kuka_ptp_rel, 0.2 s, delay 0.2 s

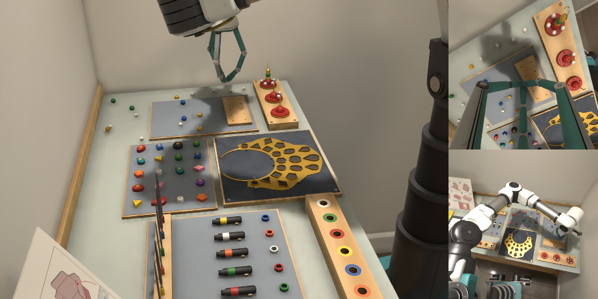R joints -45 65 -124 110 108 89 -63, -457 -394 94, 1 0 -100, 92 40 1, 2, tips 0 -9 196, 6 3 195, -6 3 195. Torso joints 433. Base. Camera 787 -716 658, -83 21 -53, 27 96 -4

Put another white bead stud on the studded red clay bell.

PTP_REL {A1 -1.73, A2 -0.62, A3 0.37, A4 -9.86, A5 -0.88, A6 -1.37, A7 7.60}
GRIP(21.6)
SET_thumb({thumb_x 0.0, thumb_y -6.0, thumb_z 2.1})
SET_index({index_x 7.1, index_y 3.9, index_z 2.9})
SET_middle({middle_x -7.3, middle_y 4.4, middle_z 2.9})
